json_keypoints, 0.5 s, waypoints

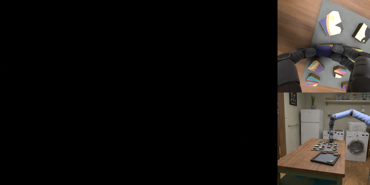R 667 -392 24, 0 3 -100, -25 97 3, 45, tips 0 -34 158, 15 33 160, -15 33 160. Base. Camera 259 -584 403, 60 70 -39, 76 -65 0
{"arm": {"points": [667.3, -395.7, 144.4, 675.4, -423.4, 23.5, 659.5, -360.9, 25.3], "thumb": [0.0, -34.2, 158.4], "index": [15.2, 32.7, 159.6], "middle": [-15.2, 32.9, 159.9]}, "base": [0.0, 0.0, 0.000]}

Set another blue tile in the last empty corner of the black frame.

{"arm": {"points": [667.9, -395.9, 150.3, 674.2, -416.4, 29.6, 662.0, -368.3, 31.0], "thumb": [0.0, -28.4, 156.4], "index": [15.2, 27.7, 158.7], "middle": [-15.2, 27.9, 159.0]}, "base": [-0.1, 0.0, 0.000]}
